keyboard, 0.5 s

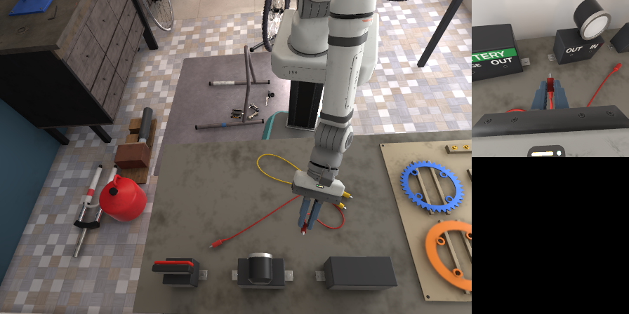R 90 679 207, -30 66 -69, -95 -18 25, 12. Camera 1635, -11 85 51, 99 12 0

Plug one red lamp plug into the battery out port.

> d70 f22 s21 i1 q11 j4 x11
